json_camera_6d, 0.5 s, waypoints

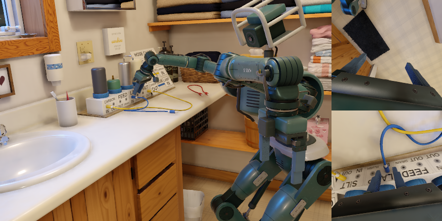R -157 -103 1774, -39 79 47, -48 26 -84, 32. L 250 122 715, 5 96 26, 25 24 -94, 110. Base. Camera 442, -5 -96 -26
{"right": {"position": [-0.157, -0.103, 1.774], "rotation": [0.785, 0.553, -0.279, -0.481, 0.259, -0.838], "gripper": 0.032}, "left": {"position": [0.250, 0.122, 0.715], "rotation": [0.966, -0.116, 0.231, 0.253, 0.242, -0.937], "gripper": 0.110}, "base": [0.000, 0.000, 0.000]}

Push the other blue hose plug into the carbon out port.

{"right": {"position": [-0.113, -0.121, 1.734], "rotation": [0.888, 0.414, 0.199, 0.091, 0.265, -0.960], "gripper": 0.032}, "left": {"position": [0.250, 0.122, 0.716], "rotation": [0.966, -0.116, 0.231, 0.252, 0.242, -0.937], "gripper": 0.110}, "base": [0.000, 0.000, 0.000]}
